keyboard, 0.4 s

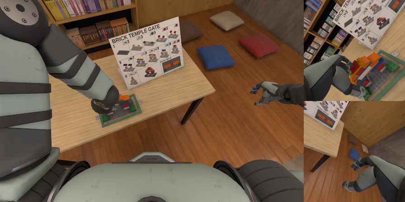R 437 483 272, 0 100 -1, 17 1 98, 44, tips 13 11 105, 20 67 106, 5 68 105, -8 33 55. L -184 553 288, -1 100 1, 36 1 -93, 29, tips 13 -11 91, 12 -69 93, 5 -36 62, -8 -34 55. Base. Head 0 62. Camera 1422, 0 88 47, 100 0 0

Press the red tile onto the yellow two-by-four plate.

L> r4 x1 index 0 1 -1
